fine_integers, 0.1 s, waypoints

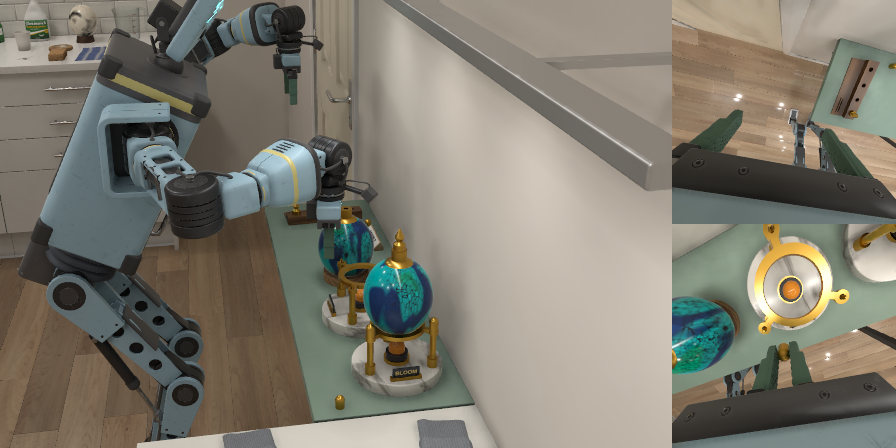R 420 -417 944, -1 0 -100, -16 -99 0, 16. L 435 319 1078, 0 0 -100, 0 -100 0, 110. Base. Camera 176 -1940 1694, 15 90 -41, 99 -17 -1
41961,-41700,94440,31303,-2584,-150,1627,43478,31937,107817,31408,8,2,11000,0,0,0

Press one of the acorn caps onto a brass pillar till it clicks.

44701,-49282,94440,31336,-1413,-134,36,43397,31957,107847,31416,15,9,11000,59,36,2
